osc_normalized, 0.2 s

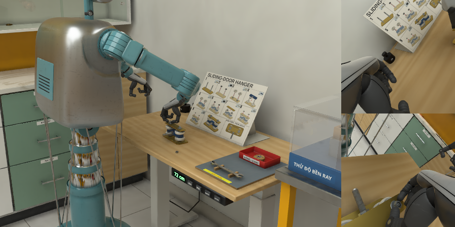R 433 -69 68, 0 -1 -100, -36 93 -1, 8, tips 18 31 106, 18 64 108, 6 44 74. L 427 194 142, 0 0 -100, -94 34 0, 27, tips 16 -18 106, 17 -76 107, 6 -44 74. Base. Camera -743 -1645 749, 57 76 -31, 80 -60 0

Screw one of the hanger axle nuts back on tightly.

[-0.009, 0.003, 0.000, 0.005, 0.003, 0.684, 0.83, 0.000, 0.000, 0.000, 0.000, 0.000, 0.000, 0.000, 0.000, 0.000, 0.000, 0.000, 0.000, 0.000, 0.000, 0.000, 0.44, 0.000, 0.000, 0.000, 0.000, 0.000, 0.000, 0.000, 0.000, 0.000, 0.000, 0.000, 0.000]
